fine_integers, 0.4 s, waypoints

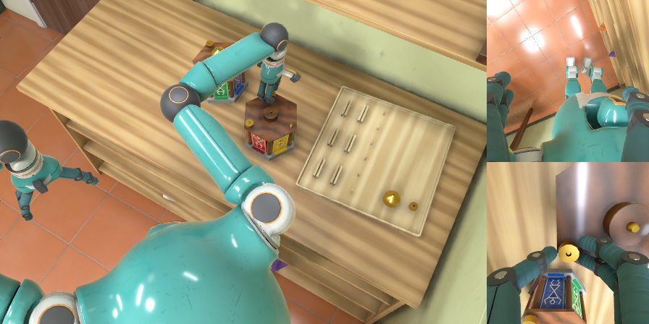R 453 -466 145, 0 0 -100, -55 84 0, 25, tips 0 -22 145, 12 21 147, -12 20 146. L 300 146 377, 0 0 -100, 0 -100 0, 126, tips 0 75 145, 12 -74 147, -12 -74 147. Base. Camera -225 -51 1257, 41 -19 -89, -47 -88 -3
45259,-46614,14506,-9005,30053,14,2472,0,-2156,14533,1152,2058,14673,-1151,1995,14610,30010,14594,37683,-31408,-4,-36,12610,0,7515,14544,1152,-7408,14653,-1151,-7409,14653,0,0,0

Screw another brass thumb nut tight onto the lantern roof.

45353,-46438,14506,-21952,22429,-16,2411,0,-2045,14528,1151,2070,14668,-1152,1969,14601,30032,14518,37668,-31425,8,4,12610,0,7515,14544,1151,-7408,14653,-1152,-7409,14653,-8,-3,4
